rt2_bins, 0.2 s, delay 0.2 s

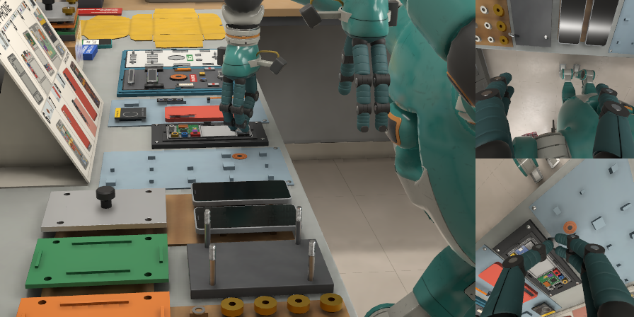R 407 -128 47, 0 -1 -100, 54 84 0, 1, tips 0 -10 145, 12 8 147, -12 7 147. L 293 228 200, 0 0 -100, 0 -100 0, 126, tips 0 75 145, 12 -74 147, -12 -74 147. Base. Camera 561 1205 526, -10 -92 -38, -99 11 1

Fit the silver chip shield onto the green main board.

0 150 111 127 128 127 73 255 128 128 128 128 128 128 128 128 128 128 128 128 128 128 128 0 128 128 128 128 128 128 128 128 128 128 128 128
